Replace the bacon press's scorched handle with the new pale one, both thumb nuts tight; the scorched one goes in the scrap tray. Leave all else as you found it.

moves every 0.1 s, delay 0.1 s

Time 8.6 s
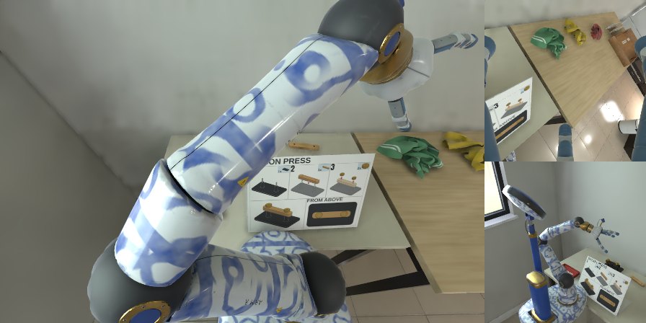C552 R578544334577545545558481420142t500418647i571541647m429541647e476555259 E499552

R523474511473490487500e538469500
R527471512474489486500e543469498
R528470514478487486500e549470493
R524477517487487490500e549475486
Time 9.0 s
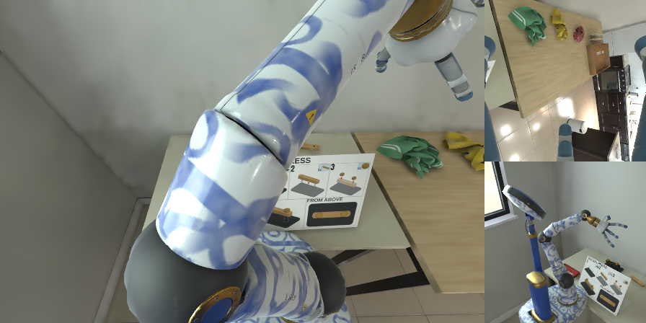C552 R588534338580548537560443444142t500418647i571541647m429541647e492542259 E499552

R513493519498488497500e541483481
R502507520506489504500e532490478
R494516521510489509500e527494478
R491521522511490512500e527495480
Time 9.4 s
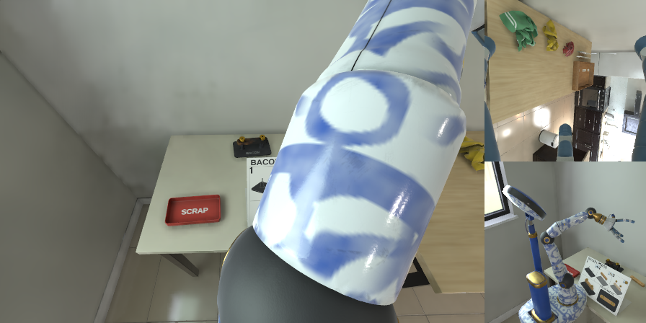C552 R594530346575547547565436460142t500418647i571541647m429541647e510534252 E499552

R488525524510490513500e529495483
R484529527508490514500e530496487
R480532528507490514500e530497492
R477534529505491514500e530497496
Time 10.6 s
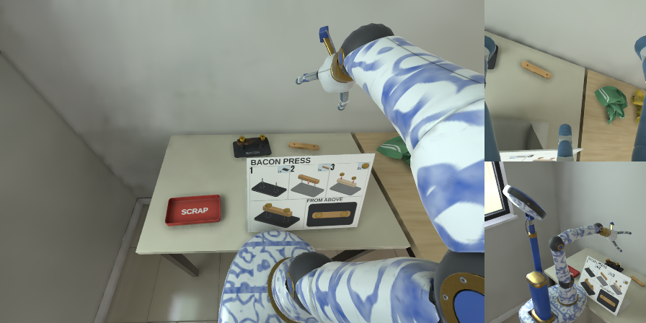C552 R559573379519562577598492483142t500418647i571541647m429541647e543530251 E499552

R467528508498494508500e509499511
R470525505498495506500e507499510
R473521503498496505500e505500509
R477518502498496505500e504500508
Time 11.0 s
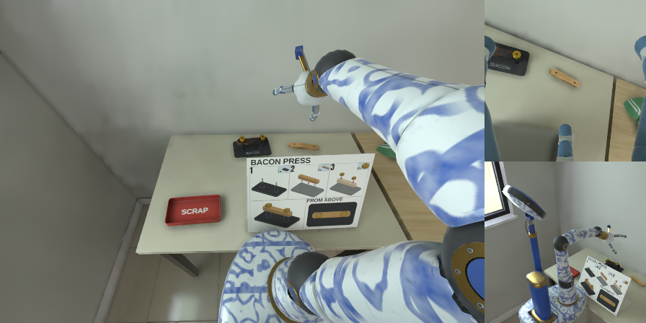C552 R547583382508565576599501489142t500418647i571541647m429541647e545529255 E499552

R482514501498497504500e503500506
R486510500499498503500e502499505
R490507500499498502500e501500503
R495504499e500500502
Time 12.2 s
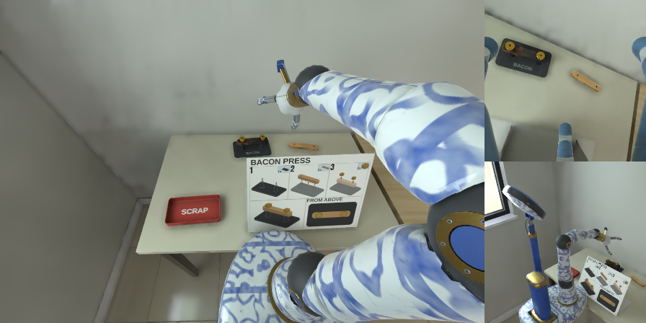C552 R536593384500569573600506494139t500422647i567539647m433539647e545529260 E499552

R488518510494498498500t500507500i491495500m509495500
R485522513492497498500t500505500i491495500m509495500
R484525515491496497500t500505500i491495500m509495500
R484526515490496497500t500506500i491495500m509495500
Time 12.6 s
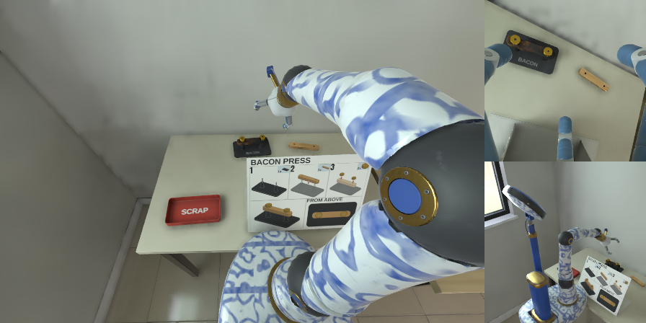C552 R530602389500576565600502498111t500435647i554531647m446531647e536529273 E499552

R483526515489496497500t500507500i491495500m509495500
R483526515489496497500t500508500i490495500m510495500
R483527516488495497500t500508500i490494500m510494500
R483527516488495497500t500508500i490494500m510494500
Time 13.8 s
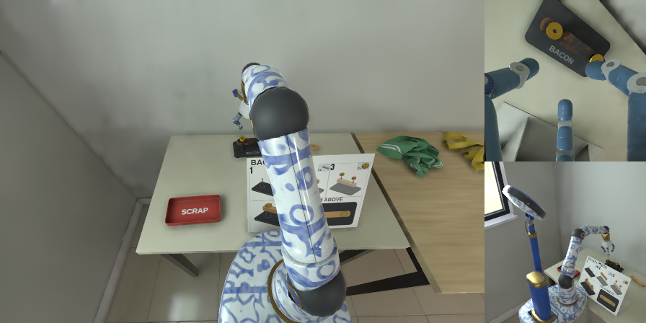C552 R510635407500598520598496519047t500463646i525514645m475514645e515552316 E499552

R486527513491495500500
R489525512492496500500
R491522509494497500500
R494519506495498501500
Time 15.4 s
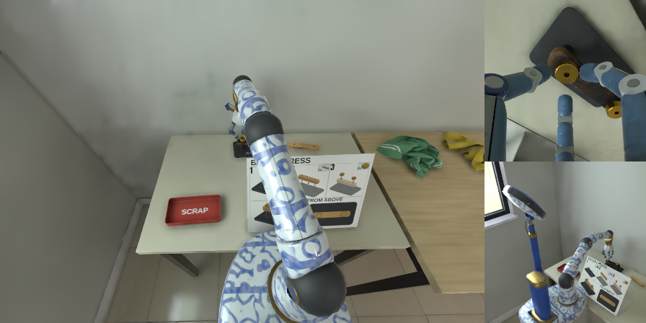C552 R502657415500600500595500530032t500476647i521512647m479512647e513579336 E499552

R500510500t500501500i499499500m501499500
R500507500t500506499i494496498m506496498
Rt500509497i489494495m511494495
Rt500513494i483491491m516491491
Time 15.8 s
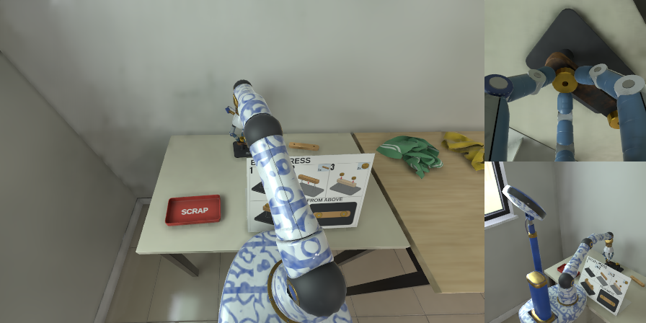C552 R502661415500600500595500530024t500480646i518510646m483510646e513580337 E499552

R500501500
Rt500511495m515492492
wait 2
R500501500500488500500
R500501500500475500500
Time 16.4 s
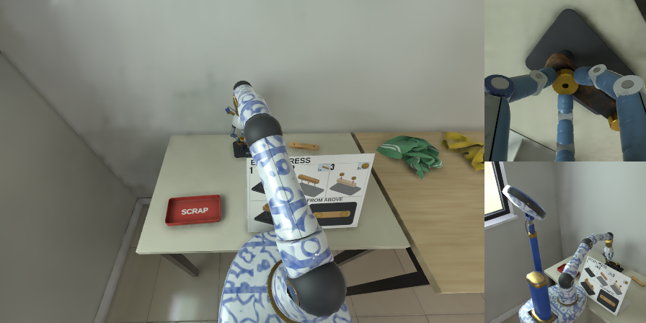C552 R502662415500600500593500536022t500481645i516510645m484509645e513580337 E499552

R500500500500461500500
R500500500500451500500
R500500500500446500500
R500500500500444500500
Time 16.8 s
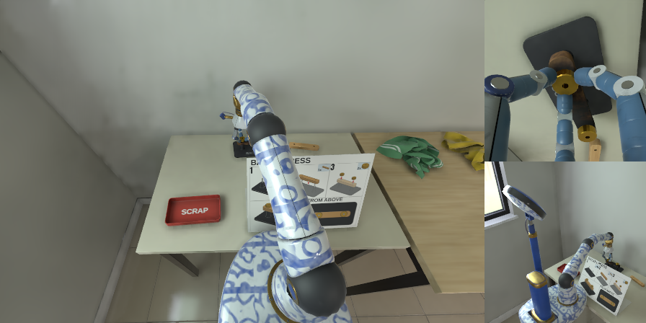C552 R502662415500600500561500579022t500481645i516510645m483509645e515580337 E499552

R500500500501445500500
R500500500501445500500
R500500500500445500500
R500500500500445500500
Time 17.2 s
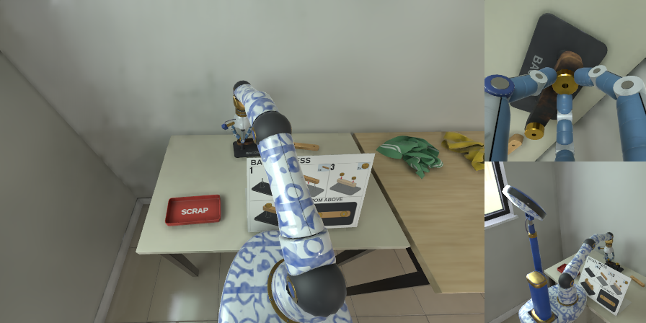C552 R502662415500600500485500599022t500481645i516510645m483509645e518579338 E499552

R501500500500445500500i486491492m516494492
R501500500500445500500
R501500500501445500500
R500500500501446500500
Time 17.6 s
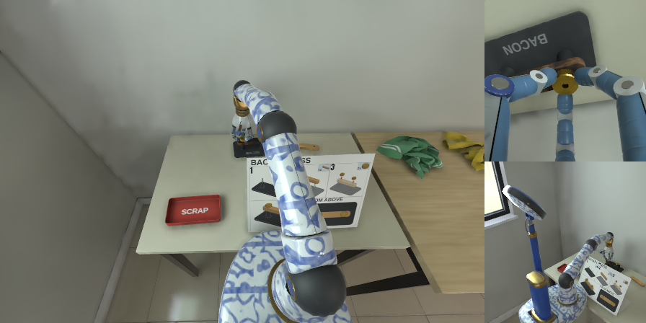C552 R502662415500600500413500549022t500481645i516510645m484509645e523580339 E499552

R500500500500446500500
R500500500500446500500
R500499500501445500500
R500499500501445500500
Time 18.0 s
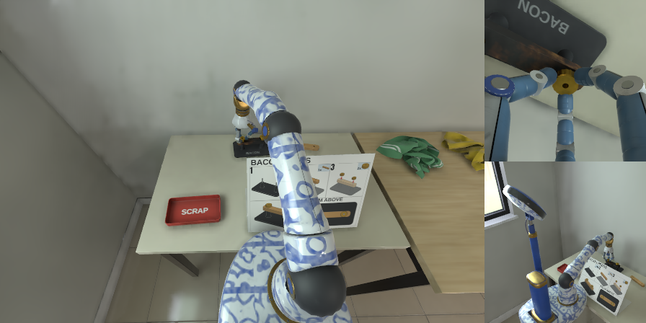C552 R502662415500600500404500472022t500481645i516510645m484509645e526580340 E499552

R501499500501445500500
R501499500501445500500
R501499500500445500500
R501499500500445500500
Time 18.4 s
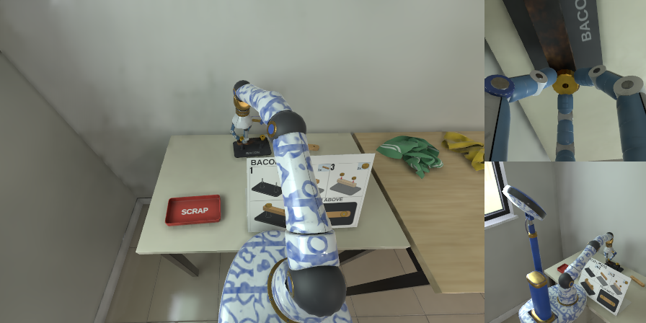C552 R502662415500600500454500411022t500481645i516510645m483510645e529582341 E499552

R501499500501445500500
R501499500501449500500
R501499500500467500500
hold
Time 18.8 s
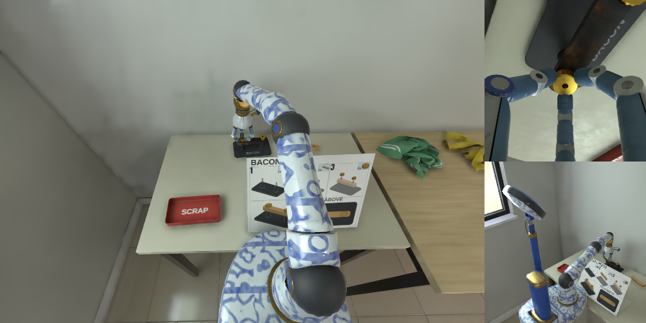C552 R502662415500600500520500402022t500481645i516510645m483509645e531583341 E499552

hold
Rm517494492
Rt500508497i489493495m513495495
Rt500503499i496497498m505498498
R501500500500503500500t500499500i501500500m499500500
R500500500500513500500t500499500i501501500
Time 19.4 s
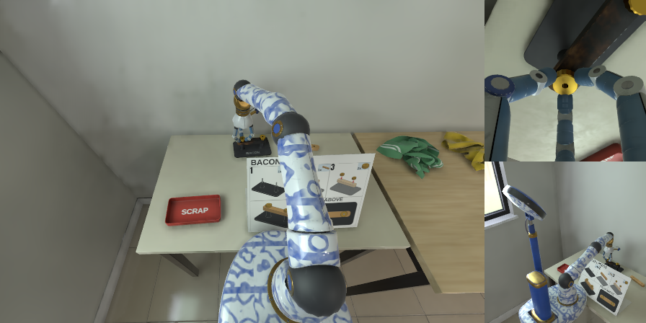C552 R502662415500600500520500402024t500480646i516510646m482510646e531583341 E499552

R500500500500524500500t500498500i502501500m499501500
R500500500500537500500t500498500i502501500m499501500
R500500500500548500500t500497499m498500499
R499500499500554500500t500498500i501501500
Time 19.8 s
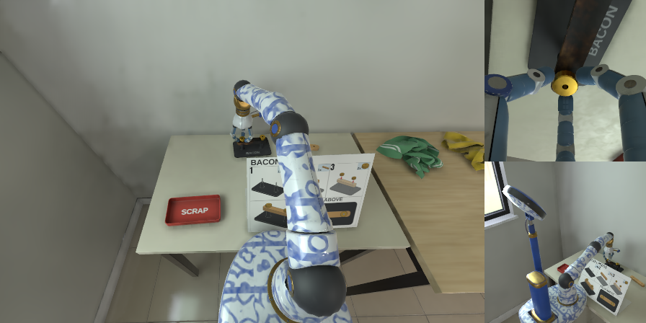C552 R502662415500600500470500405029t500478646i519511646m480512646e530582341 E499552

R499500499499555500500i501501500
R499500500499555500500t500499500i502501500m499501500
R500500500499555500500t500498501i503501501m499501501
R500499500500555500500m499501501
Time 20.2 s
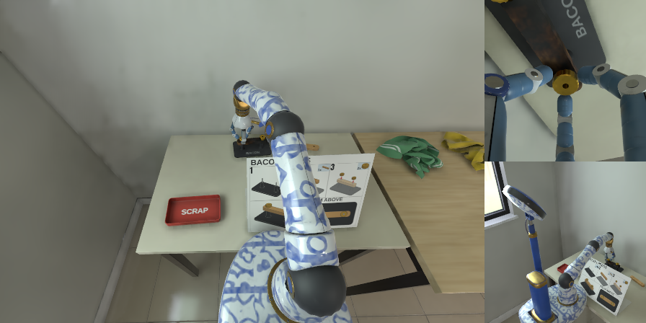C552 R502662415500600500416500446031t500476646i520512646m479512645e527581340 E499552

R500499499500555500500m499501501
R500500500499554500500t500499500
R500500500499555501500
R500500500500555500500i501500500m499500500
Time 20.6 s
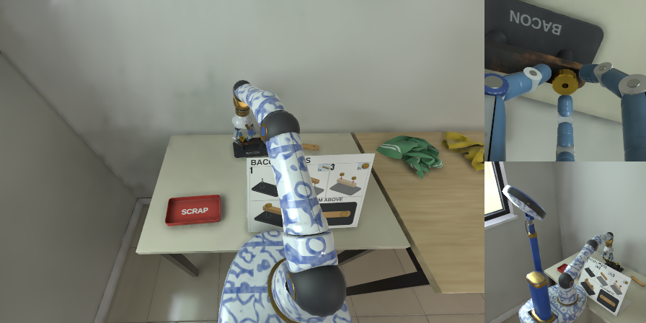C552 R502662415500600500403500524035t500474647i522513647m478513646e524580339 E499552

R500500499500555500500
R500500500499555500500
R500500500499554500500
R500500500499554500500
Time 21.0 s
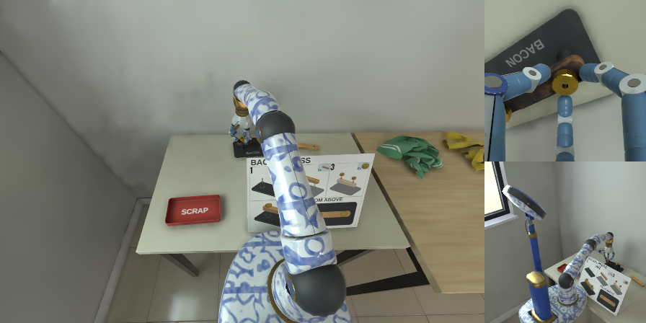C552 R502662415500600500450500587036t500474646i523513647m477513646e521580339 E499552

R500500499500554500500
R501500500500555500500
R500500500500555500500
R500500500499555500500
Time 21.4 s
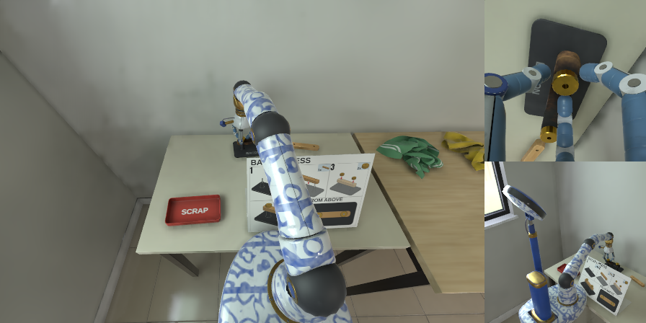C552 R502662415500600500537500593036t500474646i523513647m477513646e517580338 E499552

R500500500499554500500
R500500500500554500500
R500500500500551500500e489501497
R500500500500533500500
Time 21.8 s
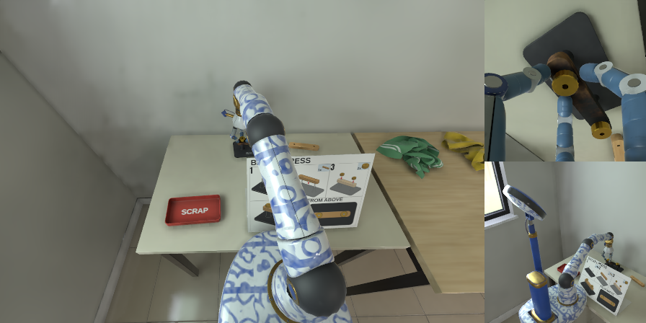C552 R502662415500600500592500540036t500474646i523513647m477513646e513581337 E499552

R500500500
hold
hold
Rt500503500i497499500m502499500
R500500500500498500500t500505500i495498500m504498500
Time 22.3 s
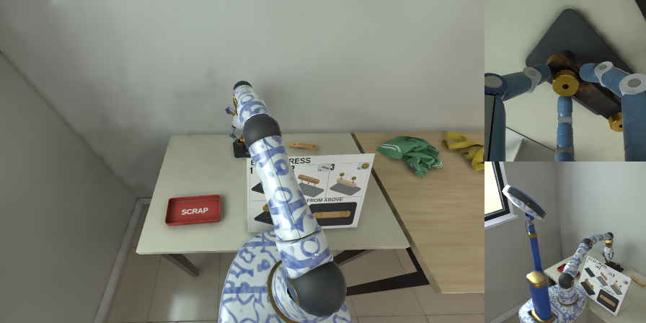C552 R502662415500600500595500530036t500474646i523513647m477513646e512581337 E499552

R500500500500497500500m504498500
R501500500500496500500t500505500i496497500m504498500
R501499500500489500500t500501500i499499500m501500500
R500499500500479500500t500504499i494496498m505497498
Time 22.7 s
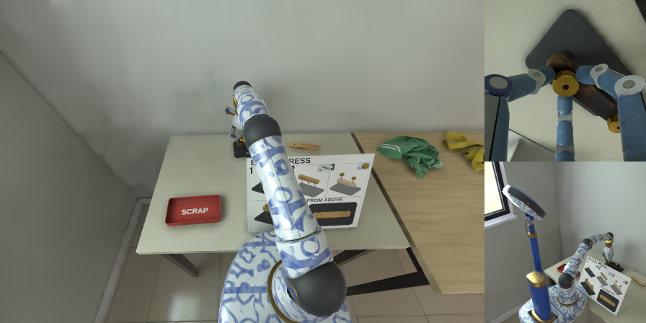C552 R502662415500600500594500533027t500479647i518511647m481511646e513581337 E499552

R500499500500464500500t500508497i490494495m510495496
R500500499501452500500t500509496i489493494m511494495
R500499499501446500500
R500499500500445500500t500509496i489492494m511494495
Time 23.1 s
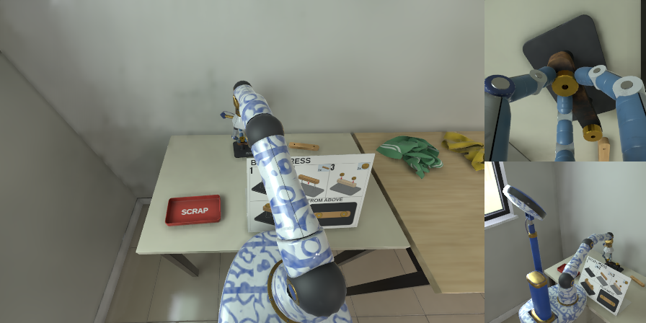C552 R502662415500600500568500573023t500480646i516510646m483509646e514580337 E499552

R500499500500446500500t500510495i487491492m513493493
R500499500500445500500t500511495i487490493m514493493
R500499500501445500500
R501498500501445500500
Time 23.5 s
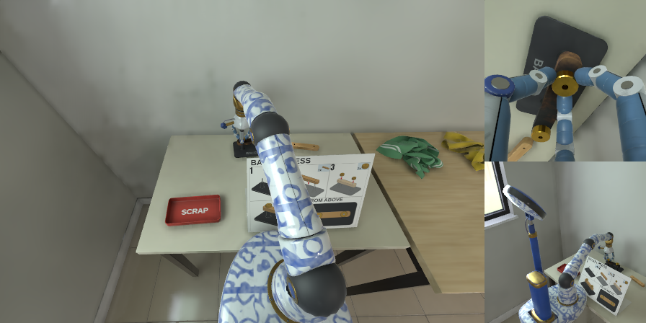C552 R502662415500600500495500600023t500481646i516510646m483509646e518580338 E499552

R500498500500446500500
R500499500500446500500
R500498500500445500500
R500498500501445500500
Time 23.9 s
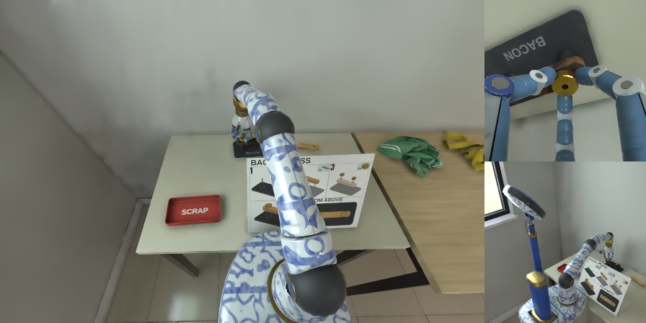C552 R502662415500600500425500566023t500481646i516510646m483509646e521580339 E499552

R500498500501445500500
R500498500500445500500
R500498500500445500500
R501498500501445500500
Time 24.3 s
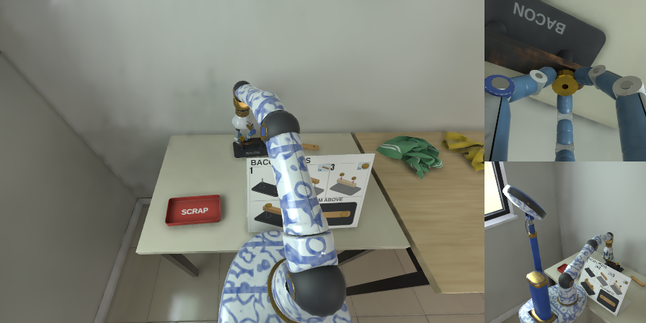C552 R502662415500600500402500482023t500481646i517510646m483509646e525581340 E499552

R500498500501445500500
R500498500500446500500
R500498500500445500500
R500498500501445500500
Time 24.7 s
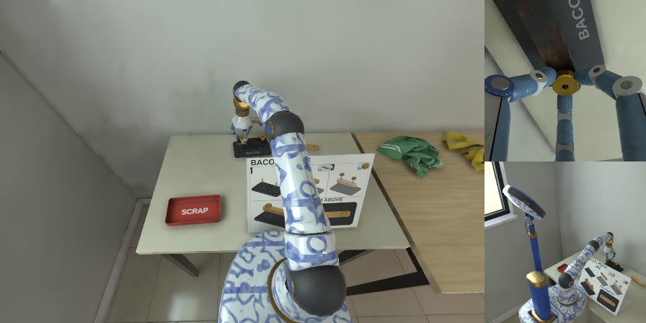C552 R502662415500600500437500423023t500481646i517510646m483509646e527581340 E499552

R501498500501445500500
R500498500501449500500i487489492m513494493
R500498500500467501500
hold
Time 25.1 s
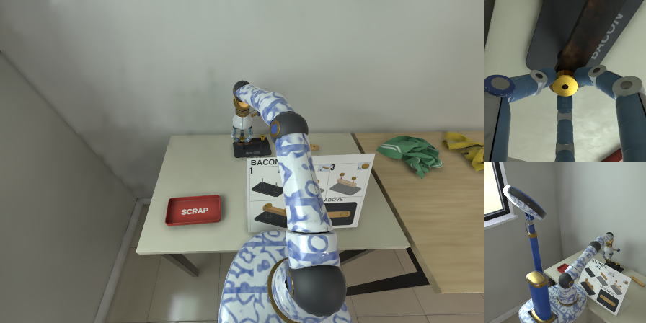C552 R502662415501600500510500401023t500481646i516510646m483509646e530582341 E499552

R500498500500498500500
hold
R500499500
hold
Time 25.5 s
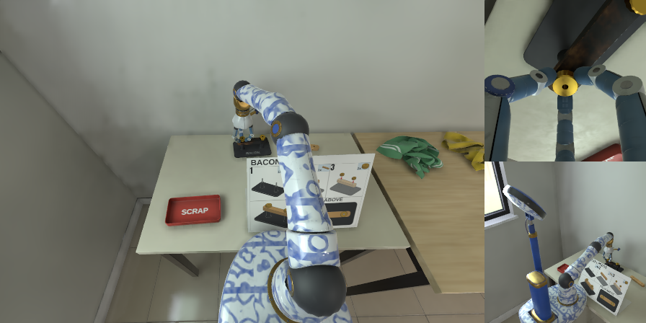C552 R502662415500600500521500402023t500481646i517510646m483510646e531583341 E499552

hold
hold
R500500500
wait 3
R500499500i488491493m513493494
R500498500t500505498i494495497m506497497
R500498500500503500500t500499500i500500501m500501500
R500498500500512500500i501500500m499501500
R500498500500523500500t500498500i501500500m499501500
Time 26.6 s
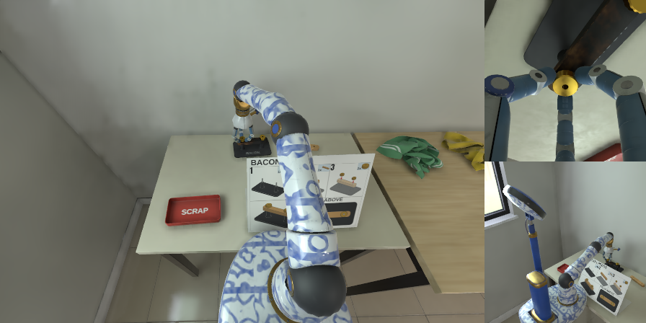C552 R502662415500600500517500402025t500480646i518511647m482511646e531583341 E499552

R500499500500537500500t500498500i501501499m498500500
R500500499500548500500t500497500i502501499m498501500
R500500499499554500500t500498500m499500500
R500500500499555500500i501501500
